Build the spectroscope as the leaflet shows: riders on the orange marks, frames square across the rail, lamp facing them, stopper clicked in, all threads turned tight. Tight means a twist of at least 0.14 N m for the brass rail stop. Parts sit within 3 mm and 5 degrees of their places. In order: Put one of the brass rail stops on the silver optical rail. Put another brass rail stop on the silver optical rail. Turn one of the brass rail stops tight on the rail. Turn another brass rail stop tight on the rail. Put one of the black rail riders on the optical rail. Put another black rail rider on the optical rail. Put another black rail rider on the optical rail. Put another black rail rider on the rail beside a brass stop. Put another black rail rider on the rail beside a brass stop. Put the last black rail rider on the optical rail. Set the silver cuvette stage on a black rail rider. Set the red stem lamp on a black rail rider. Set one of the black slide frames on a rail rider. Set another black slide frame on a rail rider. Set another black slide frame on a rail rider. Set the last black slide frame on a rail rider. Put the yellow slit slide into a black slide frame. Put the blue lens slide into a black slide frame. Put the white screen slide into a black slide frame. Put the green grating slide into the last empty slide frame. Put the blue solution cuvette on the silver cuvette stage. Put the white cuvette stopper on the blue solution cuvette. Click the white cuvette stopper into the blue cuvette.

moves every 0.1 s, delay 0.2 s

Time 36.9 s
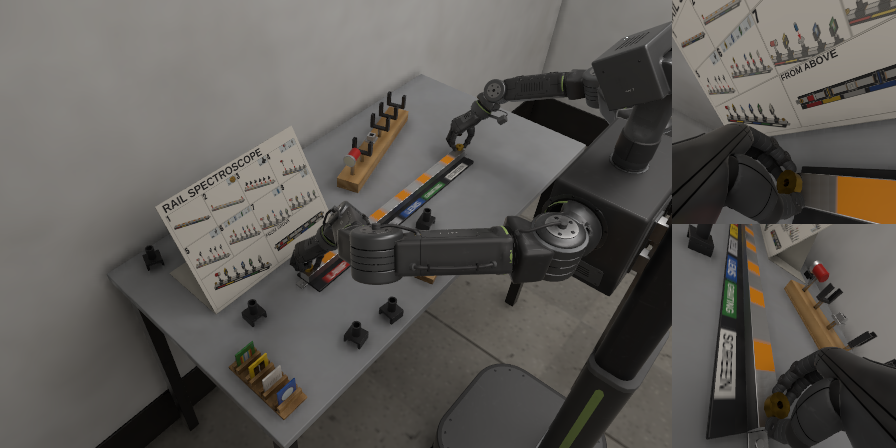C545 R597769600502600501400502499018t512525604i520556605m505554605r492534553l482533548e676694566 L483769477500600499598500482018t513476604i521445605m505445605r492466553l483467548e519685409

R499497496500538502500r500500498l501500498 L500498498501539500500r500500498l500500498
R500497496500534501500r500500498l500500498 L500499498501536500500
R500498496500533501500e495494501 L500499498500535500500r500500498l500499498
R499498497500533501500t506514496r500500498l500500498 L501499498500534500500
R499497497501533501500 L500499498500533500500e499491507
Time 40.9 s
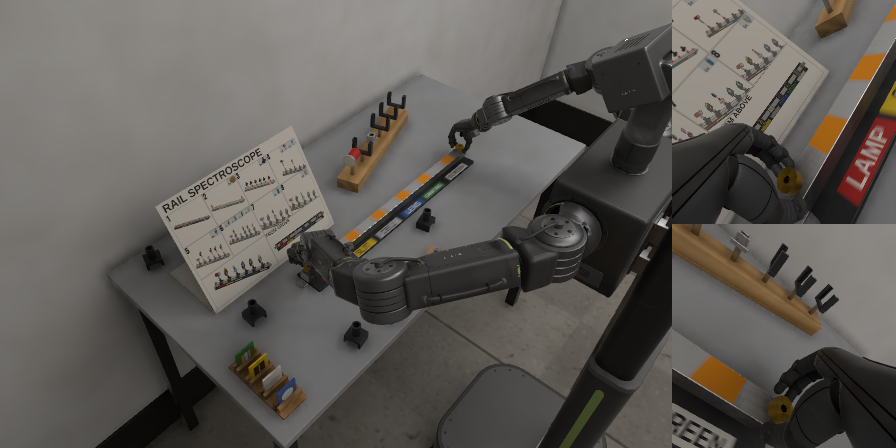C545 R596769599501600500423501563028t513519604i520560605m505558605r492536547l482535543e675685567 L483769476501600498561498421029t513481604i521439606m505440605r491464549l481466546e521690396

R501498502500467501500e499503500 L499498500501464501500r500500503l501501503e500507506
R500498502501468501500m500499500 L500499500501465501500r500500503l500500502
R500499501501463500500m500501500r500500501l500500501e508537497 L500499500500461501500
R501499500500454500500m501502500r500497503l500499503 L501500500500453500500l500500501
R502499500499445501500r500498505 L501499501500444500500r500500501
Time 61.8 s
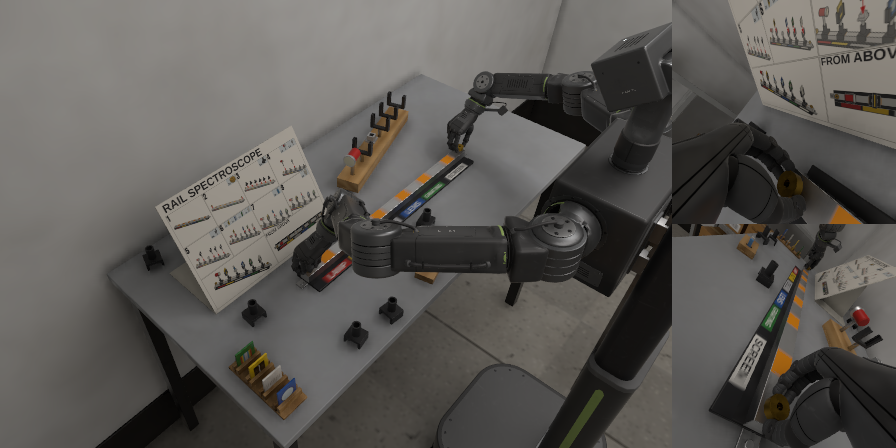C545 R596770600501600500418501442021t512522605i520557605m505555605r492534556l482533550e662701566 L483770477500600500590500543022t513478604i520444605m506444605r492466555l483467550e520691420

R502499499500548500500t501506499i499500500m500498499e540485502 L501499498500550500500t500495499m500503499e498491465
R502499499500556500500t501511498i499498499m500495498r500500498l500500499 L502499498500557500500t500489498i499503499m499506498r500500497l500500498
R502498498500554501500t501516496i498494498m500492498l501500498 L502499498500555500500t501484496i499505498m499508497
R500499497500549502500t502514496i499492497m499492497r500500497e512469502 L501499498501550500500t500487497i499507498
R500498497501544502500m499491496l501500498 L500499498501546500500i499508498m500508498r500500498l500500498
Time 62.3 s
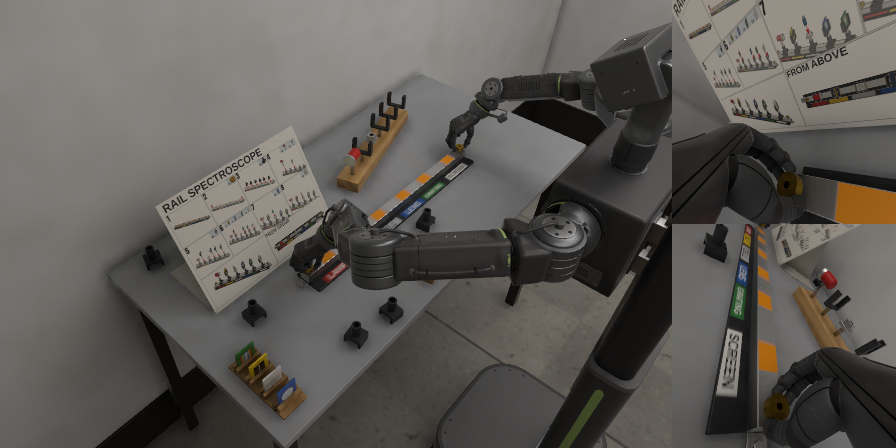C545 R597770600503600500400503500018t512524604i520556606m506554606r492534554l482533549e676694566 L483770477500600499598500481019t514476604i520445605m505445605r492466553l482467548e519688407

R500498497500539502500r500500498l501500498e493470503 L500499498501542500500r500500498
R500498496500536501500i499493498m500493497r500500498l500500498e492481502 L500499498501539500500r500500498l501500498
R500498497500535501500r500500498l500500498e494495501 L501500498501537500500t499487496m500508497r500500498l501499498
R499498497501534501500 L501499498501535500500
R499498498501533501500t505513496m500491496r500500498l500500498 L500499498501533500500i499506498r500500498l500500498e499492507
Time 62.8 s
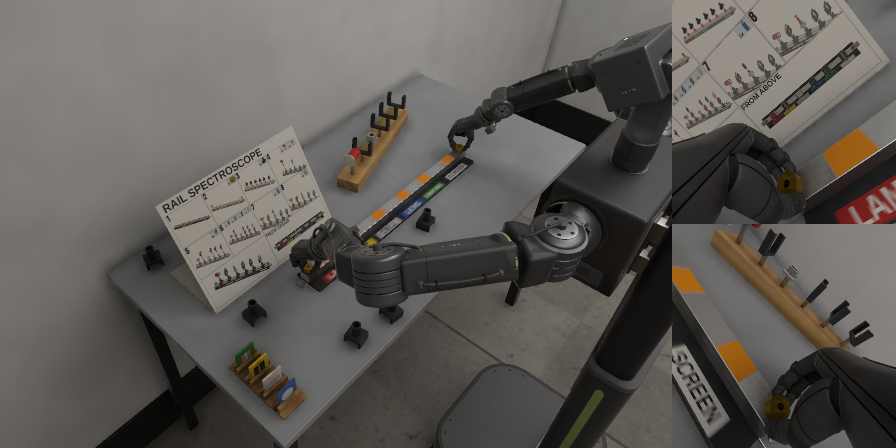C545 R597770600501600499417502555018t510524604i520555605m505554605r492534551l483533546e676684567 L483770477500600499569499427018t514476604i520446605m505446605r492466551l483467545e520685400

R499497498501532501500 L499499498500531501500
R499498498501531501500 L499499498500531501500e502525493
R498498497501533500500m500492497r500501498l500501499 L499499499500534500500r499499499l500499499
R498498497500543500500 L499499498500544499500e505547499
R498497498500551500500 L499499498501553499500
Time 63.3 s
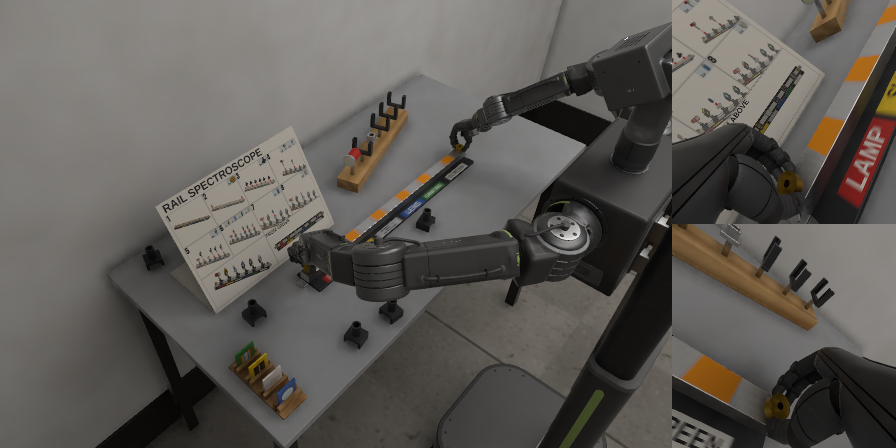C545 R597770600500600499447501585018t511524604i520555605m505554605r492534549l482533544e673688567 L483770477499600498533499405018t514477604i519446605m505446605r492466549l482467544e521688399

R498498498500548500500 L499499497502550499500t497487496m500507497r500499499l500499500
R498498498501538500500 L500499498503540499500
R498498498501529499500t505514496r499501499l500501499e474503498 L500499498502530499500
R498498498501525499500e472500498 L500499498501526499500
R498498498500524499500e473494497 L500499499500525499500
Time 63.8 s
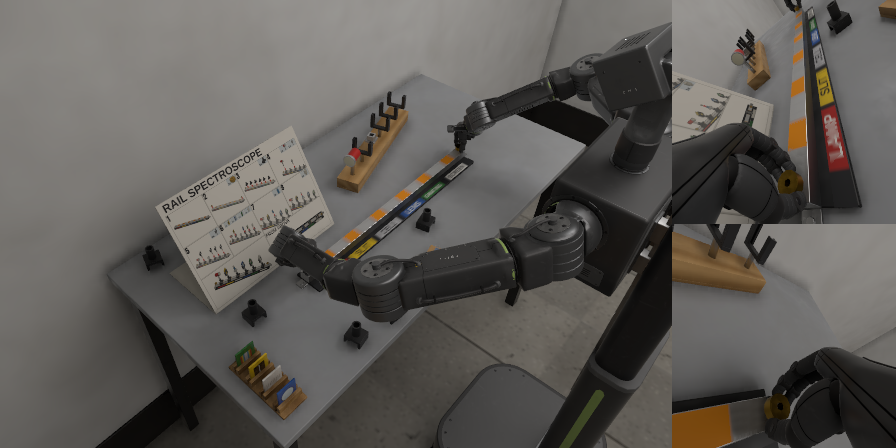C545 R597770600499600499507501600018t511524604i520555605m505554605r492535548l482534543e662691567 L483770477499600500468500405018t515476604i520445605m505446605r492464547l482465543e521701406

R497498498500523500500e471495497 L500499499499524500500t496488497
R497497498500517500500 L500499499499517500500
hold
R498497499
hold
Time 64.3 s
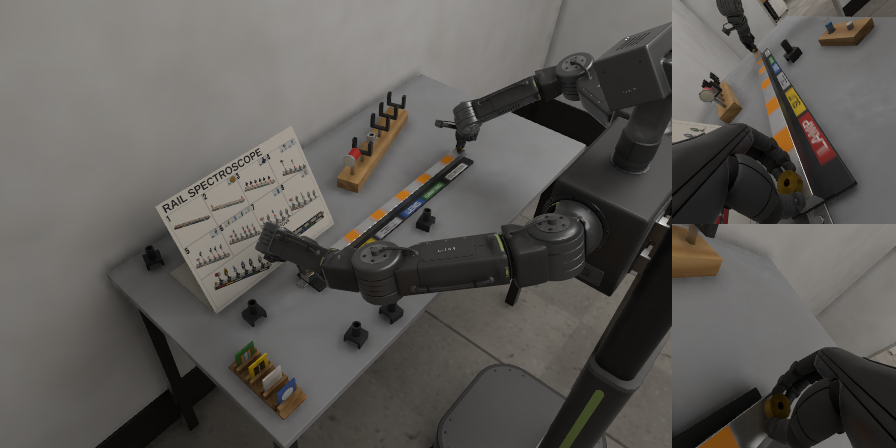C545 R597770599500600499537501593018t511524604i520555605m505554605r491535547l482535543e654689566 L483770477500600501440500420018t514476604i520445605m505446605r492464547l482465543e522703416

hold
R500499499 L500500499500500500500
Ri499493498m499491496r500501500
hold
hold
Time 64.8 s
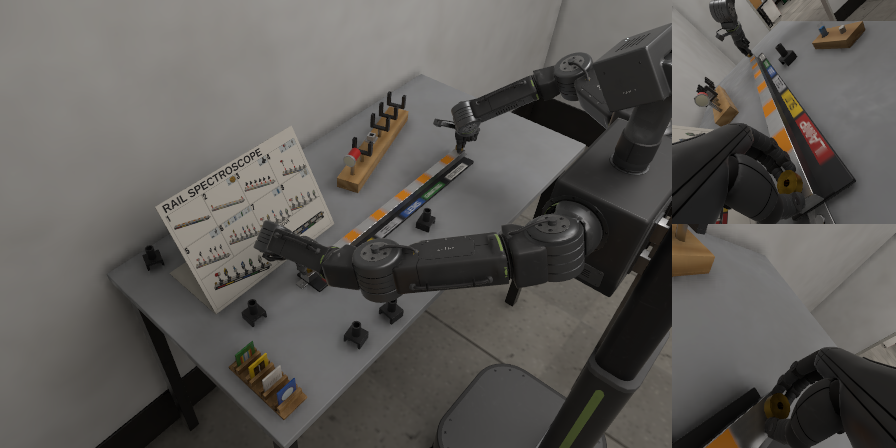C545 R597770599500600499539501592018t512524604i520555605m505553605r491535547l482535543e654689566 L483770477500600501439500421018t513476604i520445605m505446605r492464547l482465543e522703417

R498498499500498500500t503509498i499496499m500494498 L500499499500498500500t497492498i500505499m500505498
R497498499500496500500t500502500i500499500m500499500 L499499498500495500500t499498500i500501500m500501500
R497498499500491500500t500499500i500501500m500501500 L499499498500491500500t500501500i500499500m500499500
R498498499501484500500t500499500i500501500m500501500 L499499498499483499500t500501500i499498500m500499500
R499498499501466500500t500498500i500502500m501501500 L500500499499465500500t500502500i499498500m500498500
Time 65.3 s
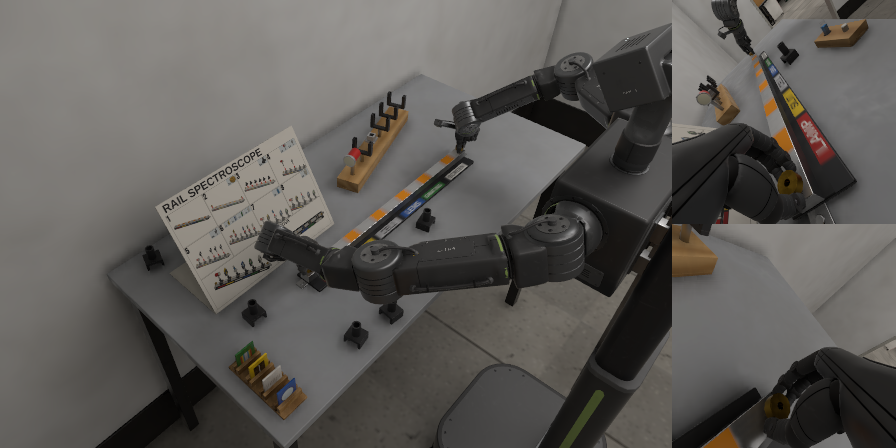C545 R596770599500600499535501594020t512523604i520557605m504555606r491536547l482535543e654689566 L483770477499600501442500418020t513477605i520444605m505444606r492464547l482465543e521702415

R500499499500450500500t500497500i500503500m501501499e535491504 L501500498500448500500t500503500i500498500m500498500e500486451
R502499498500444500500t500497500m500502499 L503499497501442500500t500504500i500498500m500497500
R502498498500446501500m500502499 L504498497502444500500m500497500
R502499499500451501500e534501499 L503498499502449500500i499499500
R501499501500455501500 L503499501502453500500i499499499
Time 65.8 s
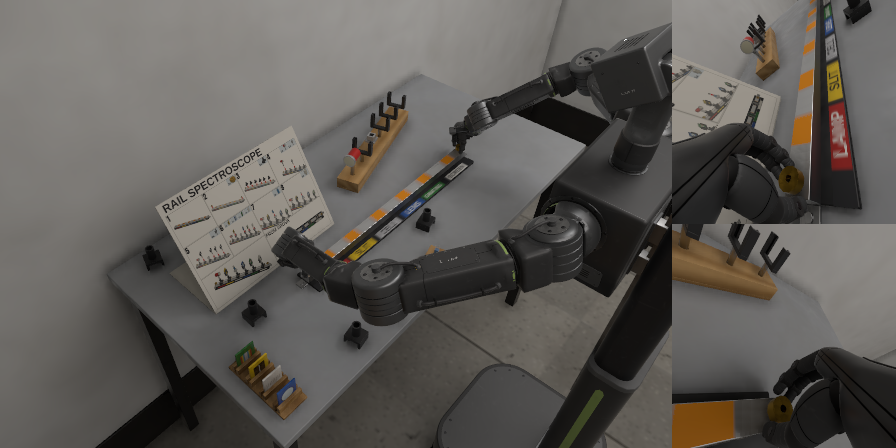C545 R596770599501600499472501596027t512520604i520560605m505559605r491536547l482535543e667686568 L482770476499600498504498400028t513481605i520439606m505441606r492464547l482465543e522697398

R502500501500457500500e521502498 L504499502502457499500i500500499e499490497
R502500500500459500500m500501500r500499501l500500501 L504499501501459500500i500501500r500500501l500500501e502506494
R502499499500460501500t501499500r500498503l501498502 L501498500501459500500e502517498
R501498500500462501500i500501500r500498506l500499504e497493501 L499497500501460501500t499500500r500502505l500502504
R501498502500465501500l500499503e499504500 L498498500501462501500i501500500r500501504l500501503
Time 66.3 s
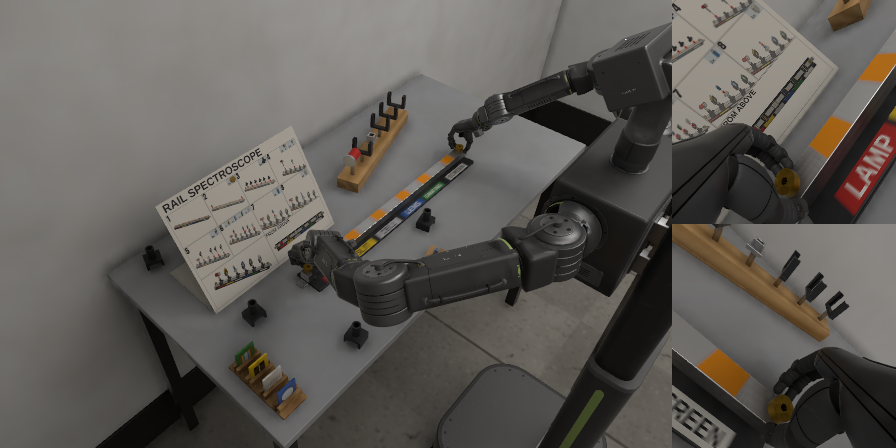C545 R596770599502600499420502561028t512519604i520560605m505560605r491535548l482534543e676686567 L483770476501600499563499423029t513482605i519440605m505440606r492464548l482465544e522693395

R500498502501466501500 L500499500500463501500l500501505
R500499502500461501500r500500502l500500503e504534497 L500499500500459501500r500500502
R501499501500452500500r500500502 L501500500500450501500l501501502e496507532
R502499500499443501500 L501499500500441500500r500500502
R500499499499436502500r500500501l501500501 L501500501499434500500r500500502l501500501e496497557
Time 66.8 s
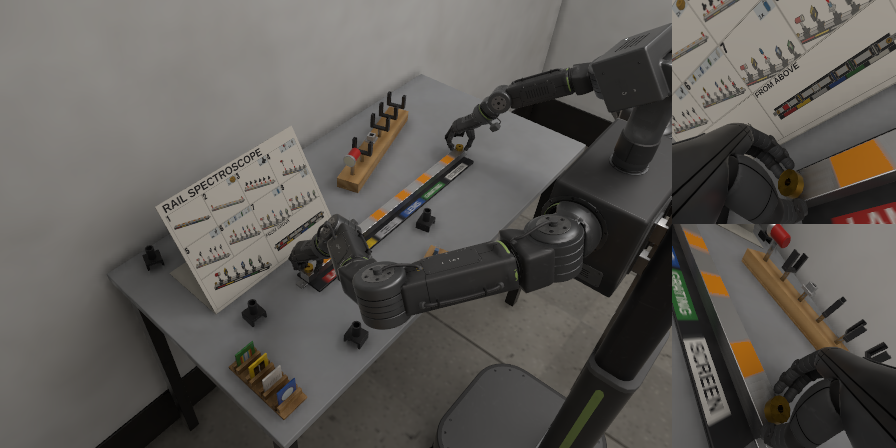C545 R596770600503600500400503509029t513518604i520561605m505560605r492534554l482533548e676693566 L483770477500600500596500472029t513482605i520440605m505440606r492466553l482467549e521697400

R499499498499439502500r500500501 L501500501499437500500l500500501e497482564
R499499497500457502500 L500499500499456501500
Rl500500501 Le499485530
R501498497
hold
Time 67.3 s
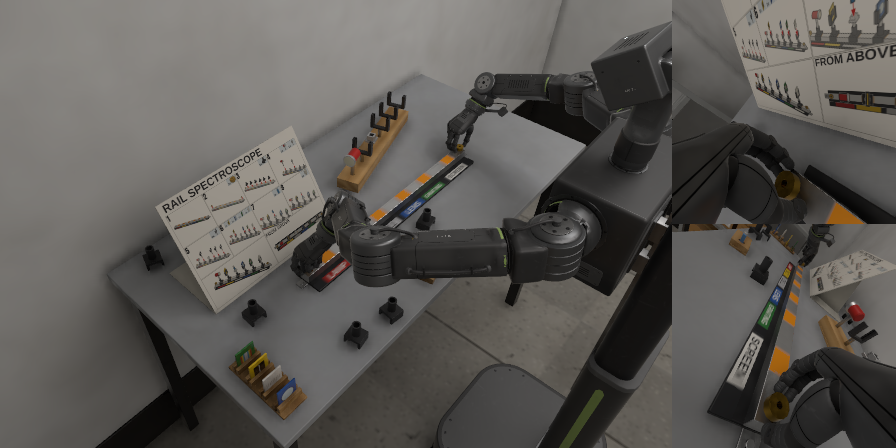C545 R596770600500600500420500440029t513518604i520561605m505560605r492534555l482533550e661701565 L483770477500600500589500545029t512482604i520440605m505440606r492466555l482467550e520693420

hold
R500499499500500499500
hold
Rt500503500i500496500m500497500 Lt500496500i500504500m500505500
R501499499500501500500t500505500i500495500m500496500 L501499499499501499500t500495500i500505500
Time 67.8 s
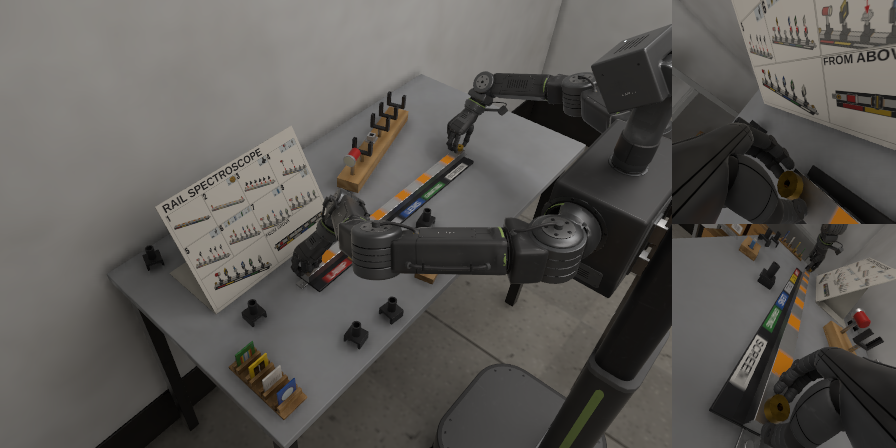C545 R596770600501600500420501440029t513518604i520561605m505560605r492534556l482533550e661701565 L483770477500600500589500546029t512482604i520440605m505440606r492466555l482467550e520692421

R501498498500502500500i500495500 L501498499499502499500t500495500m500506500
R501498499500503500500t500504500i500495500m500496500 L501498499500503500500t500495500i500505500m500506500e500496502
R501499499500504500500t500499500i500495500m500496500 L501499499500504500500t500501500i500505500m500501499
R501499498500506500500i500499500m500496501 L501499499500506500500t500499500i499501500m500502499
R501499498500515500500t500502499i499498499m501500500 L501499499500514500500t501492498i499502499m500505498l500500499
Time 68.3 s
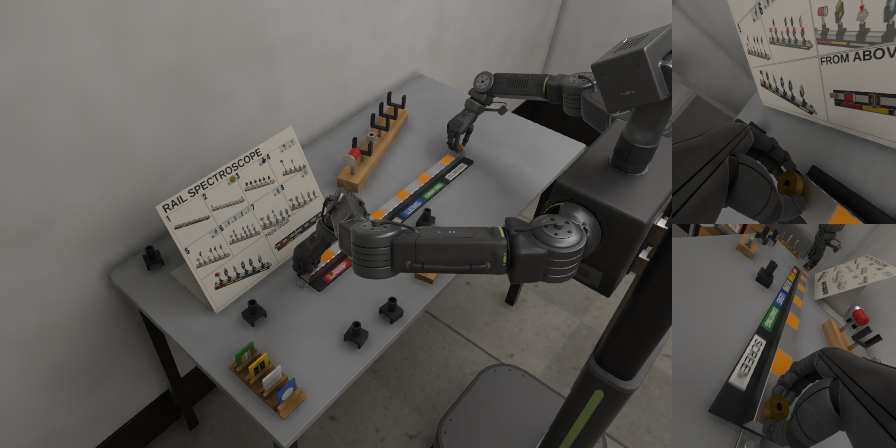C545 R596769600501600500419501442021t512522605i521555606m505555605r492534556l482533550e661701565 L483770477500600499590500543020t512478605i521445606m505445606r492466555l482467550e520691420

R502499499500534500500t501510498i499496499m500499499r500500499l500500499 L501499499500533500500t501487497i499504499m500507498r500500498l501500498
R502499499501551500500t502515496i499494498m500497497r500500497l500500498 L501499498500549500500i499505499e498492465
R502499498501556501500t502516496i499492498m499494497l501500498 L501499498501554500500t500488497r500500498l501500498
R501498497500552502500i498490497l501500498e524473502 L501499498501551500500t500486496i499506498m500507497r500500498l501500498
R500498497500547502500t503513497m500494498r500500498l501501498 L501499499501546500500t499485495i499507497m500508497r500500498
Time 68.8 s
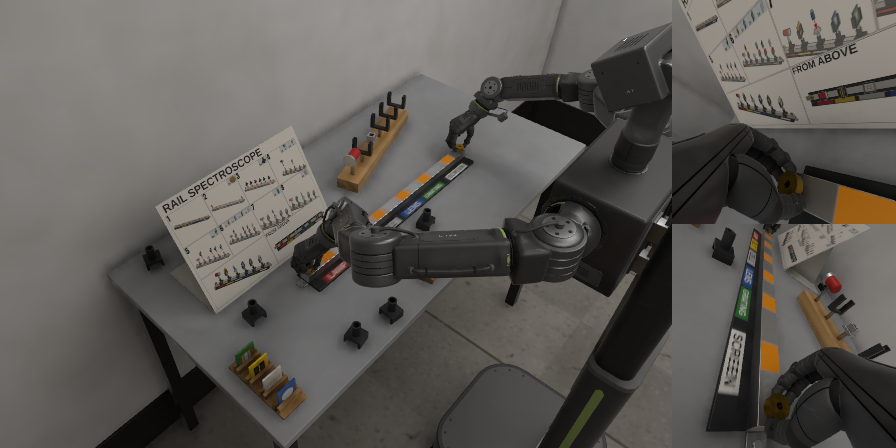C545 R597770600503600500401503488018t511524604i521556606m505554604r492534553l482533548e675697566 L483770477500600499600500497018t514477605i520445606m505446606r492466553l483467548e519689410

R500498497500543502500t504513497r500500498 L501499499501542500500t499485495i499508497r500500498l500500498
R500498497500540502500r500500498l500500498 L501499498501539500500r500500498l500500498
R500499497500538502500e496488501 L501499498500537500500r500500498l500500498
R500499497500537501500t505513496r500500498l500500498 L501499498500536500500
R499498497500536501500 L501499498500535500500r500500498l500499498
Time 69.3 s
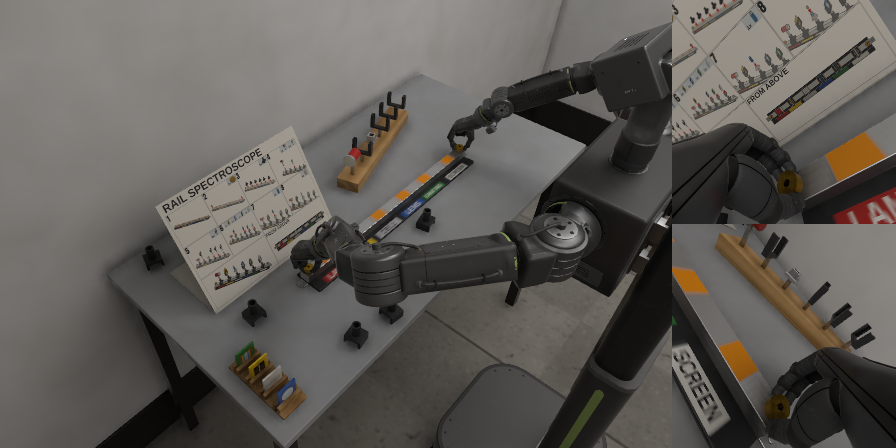C545 R597770600501600499416501554018t510524604i520555605m505554605r492534551l482534546e677686567 L483770477500600498576499435018t513476604i520446605m505446606r492466550l483467545e520686400

R499498498501535500500e495507500 L501499498501534499500e499489506
R499498498501535500500t506513496r500501498l500501498e492506500 L500499498501533500500e500500503
R499498498501536500500 L499499499501533500500m500510496r500499499l500499499
R499498498501541500500 L499498499500538501500e504536491
R498498498501545500500 L499499498500543500500
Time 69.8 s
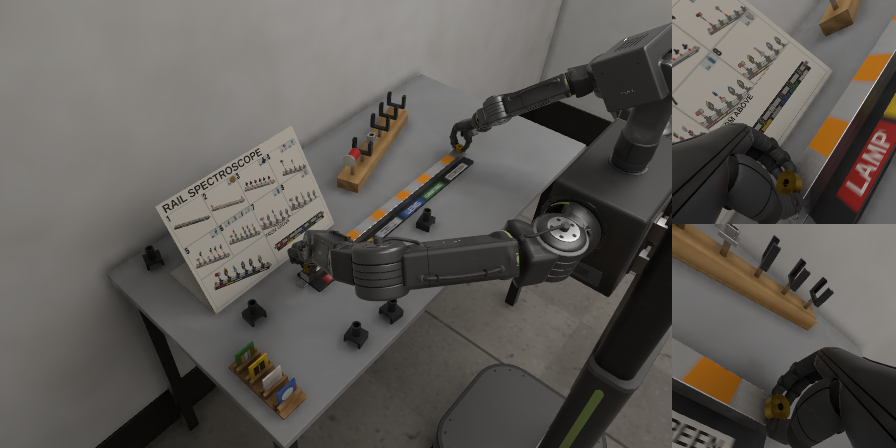C545 R597770600500600499450501586018t511524604i520555606m505554605r492534548l482535543e675689567 L483770477499600498540499408018t513476604i520445605m505446606r492466548l482466543e520685400

R498498498501551500500 L499499497501549499500
R498499498500558500500t506513496r500501499e452506498 L499499498501556499500t499485496m500508497r499499499
R498499498500557500500e448497496 L501498499502555499500
R498498498501539499500 L501498499502538499500
R498498498501520499500 Lt497486496r500499500
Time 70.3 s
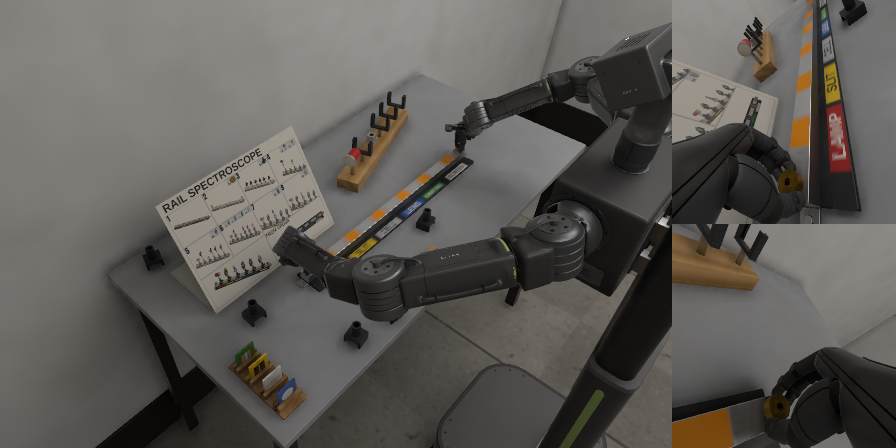C545 R597770600498600499522502598018t512524604i520555605m505554604r492535547l482535543e660691567 L483770477498600499469498405018t514476604i520445605m505446606r491465547l482465543e521699405

L501498499500506499500
hold
hold
Lt498490497i499506499m500507498
R500499499
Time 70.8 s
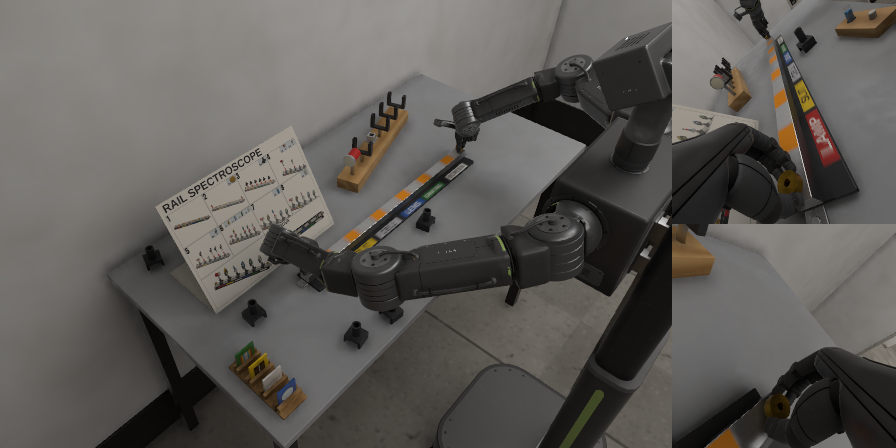C545 R597770599499600500539501592018t512524604i520555606m505554605r492535547l482535543e655690566 L483770477499600500454500411018t513476605i520445605m505445606r492464547l482465543e521700410

hold
Lm500507497
hold
R500499499
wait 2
R500499499
